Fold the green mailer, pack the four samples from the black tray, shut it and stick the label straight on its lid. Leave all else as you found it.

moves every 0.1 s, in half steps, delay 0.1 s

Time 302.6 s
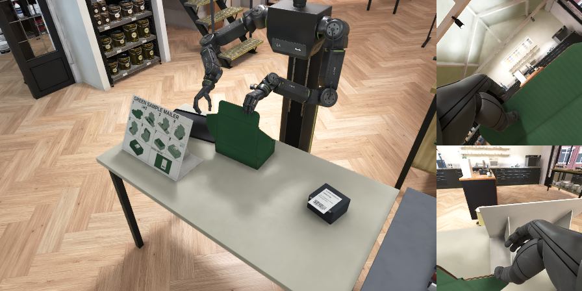C538 R474697569522577440406500466035t513515604i518563605m504563605r489564602l477566591e481658678 L522685542460574446544567559000t513469603i517456604m504456605r489456603l476447592e621694583

L532530540481498515500t502482493l501502500
L527540533475498518500t502483493i500508497r501506497
L522552526470500521500m501507497
L515562517467500525500t502483492i500509496m501505497r500505498l500502500
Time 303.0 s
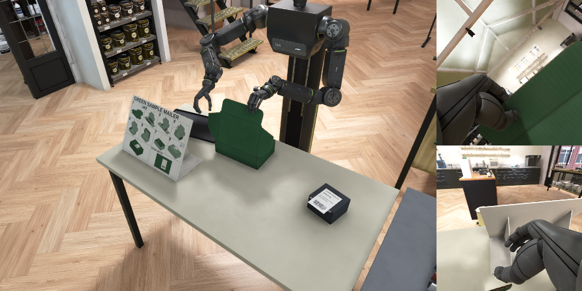C538 R474697569522577440406500466035t513515604i518563605m504563605r489564602l477566591e481658678 L526688548454564438538577552000t513467603i517456605m503456605r490455603l477449592e628697588

L509572508465500527500
L499580496463500526500r501505498
L492576488463502528500t501488495i499507497m500505498r501504499
L490564486463502526500t500495498i499502499m500501500r500501500l500499500
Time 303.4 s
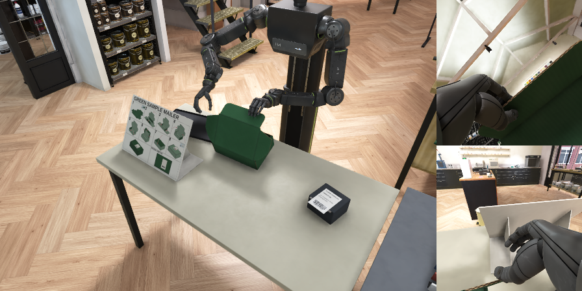C538 R474697569522577440406500466035t513515604i518563605m504563605r489564602l477566591e481658678 L528696550448544427526590535000t513466603i518456604m504455604r489455603l477451592e633699593

L492552487467504525500t500499499i500499500m500499500r500498501l500498500
L493538491474504520500t500500499i500498500m500498500r500497501l500497500
Lt500500499i500498500m500498500r500496500l500497500
L499514496493502507500t500501500i500498500m500499500r500497500l500497500
